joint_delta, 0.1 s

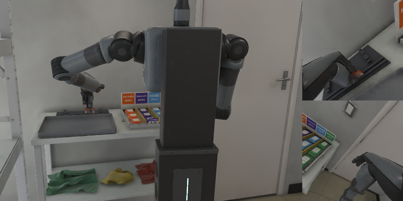R joints 9 -3 14 143 3 -115 -10, 424 -315 252, 0 0 -100, 100 0 0, 96, tips 17 -13 122, 29 106 123, 6 107 125, -18 107 121. L joints 23 69 -46 91 40 -40 50, 608 421 50, 0 0 -100, -99 -14 0, 1, tips 17 -37 123, 24 -54 125, 6 -55 124, -13 -40 66. Torso joints 758. Base. Camera -1057 233 511, 97 -10 -24, -10 -99 2

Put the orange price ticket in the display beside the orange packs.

L500503501503502498500499t501493498i500504499m500503499r500500497
